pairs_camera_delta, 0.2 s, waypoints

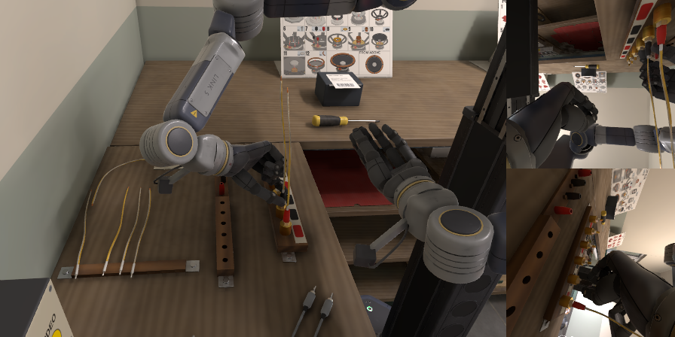R 51 49 699, 74 65 17, 28 -53 80, 8, tips 15 31 124, 15 63 126, 6 44 74, -10 40 66, -22 39 59. L 173 -50 619, -44 -82 37, -37 -21 -91, 0, tips 15 -41 123, 22 -51 126, 4 -50 125, -12 -51 122, -27 -53 109. Base. Camera 493, 3 -83 -56

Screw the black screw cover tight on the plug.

R: position x=+1 y=+0 z=+2 rotation rx=-1.0 ry=+22.6 rz=+15.3 grip=-8 thumb thumb_x=+1 thumb_y=+12 thumb_z=-2 index index_x=+2 index_y=-13 index_z=-3 middle middle_x=+0 middle_y=+0 middle_z=-2 ring ring_x=+0 ring_y=+1 ring_z=-3 little little_x=+1 little_y=+0 little_z=-2 | L: position x=+0 y=+0 z=+0 rotation rx=-0.5 ry=-0.3 rz=+0.6 thumb thumb_x=+1 thumb_y=-3 thumb_z=+0 index index_x=-1 index_y=+3 index_z=-1 middle middle_x=-1 middle_y=+1 middle_z=+0 ring ring_x=+0 ring_y=+0 ring_z=+0 little little_x=+0 little_y=+0 little_z=+0 | base forward=+0 left=+0 turn_left=+0.0
